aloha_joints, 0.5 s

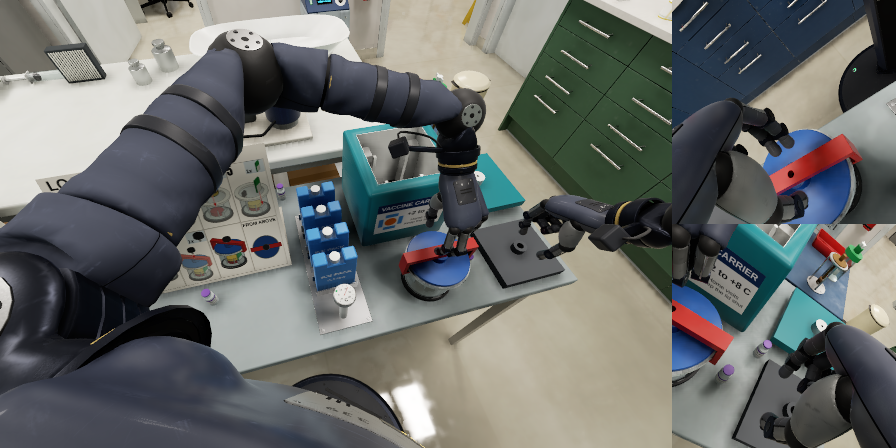R joints 95 59 -107 111 80 -40 18, 524 -190 194, -4 5 -100, 78 63 0, 23, tips 15 20 124, 16 73 126, 7 43 74, -10 40 66, -22 39 60. L joints 93 14 -106 79 129 -71 -85, 467 -23 185, 6 7 -100, 76 65 9, 43, tips 14 -18 124, 24 -76 125, 6 -76 125, -10 -40 66, -21 -39 59. Torso joints 731. Base. Camera 116 29 651, 52 24 -82, 42 -91 0
[1.622, 0.238, -1.844, 1.381, 2.246, -1.234, -1.478, 0.45, 0.014, -0.018, 0.124, 0.024, -0.076, 0.125, 0.006, -0.076, 0.125, -0.010, -0.040, 0.066, -0.021, -0.039, 0.059, 1.653, 1.034, -1.875, 1.931, 1.400, -0.697, 0.307, 0.24, 0.015, 0.020, 0.124, 0.016, 0.073, 0.126, 0.007, 0.043, 0.074, -0.010, 0.040, 0.066, -0.022, 0.039, 0.060, 0.731, 0.000, 0.000, 0.000]

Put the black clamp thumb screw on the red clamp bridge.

[1.764, 0.582, -1.849, 1.653, 2.286, -1.268, -1.407, 0.45, 0.015, -0.017, 0.124, 0.024, -0.076, 0.125, 0.006, -0.076, 0.125, -0.010, -0.040, 0.066, -0.021, -0.039, 0.059, 1.487, 0.991, -1.757, 1.687, 1.984, -0.687, -0.102, 0.24, 0.015, 0.021, 0.124, 0.016, 0.074, 0.126, 0.007, 0.043, 0.075, -0.010, 0.040, 0.066, -0.021, 0.039, 0.060, 0.731, 0.000, 0.000, 0.000]
